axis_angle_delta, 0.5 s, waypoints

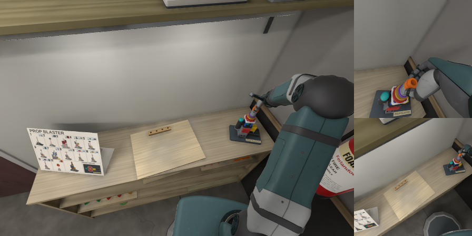R 683 -144 276, 9 16 -98, 87 -48 0, 26, tips 12 26 124, 22 66 125, 4 68 124. Base. Head 11 51. Camera 14 188 927, 61 12 -78, 19 -98 0

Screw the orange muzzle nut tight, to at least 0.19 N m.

position: 0.1 -0.3 0.0; rotation: 0.37 -0.06 -0.93 1.1; gripper: 3.1; thumb: 0.0 -0.4 0.0; index: -0.1 0.3 0.0; middle: 0.0 0.3 0.0
base: 0.0 0.0 0.0
